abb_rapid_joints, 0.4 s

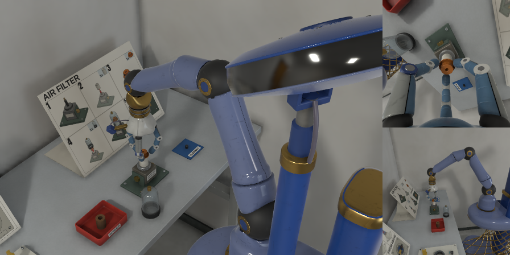R joints 21 27 12 96 -6 58 53, 521 -96 122, -1 1 -100, 49 -87 -1, 34, tips 0 -25 147, 21 13 147, -22 12 147. Torso joints 460. Base. Camera -275 736 1138, 46 -63 -63, -81 -59 0
MoveAbsJ [21.2,26.6,12.2,96.3,-6.0,58.4,53.3], vmax, fine, tool0;
g_MoveTo 33.5;
Set_thumb [0.0,-24.6,146.9];
Set_index [21.4,12.5,146.9];
Set_middle [-21.7,12.3,146.5];
Set_torso [460.0];
Set_base [0.0,0.0,0.0];

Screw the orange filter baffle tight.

MoveAbsJ [29.2,27.9,22.7,96.0,-11.6,59.1,2.5], vmax, fine, tool0;
g_MoveTo 34.1;
Set_thumb [0.0,-25.0,147.3];
Set_index [21.2,12.6,146.9];
Set_middle [-21.6,12.5,146.9];
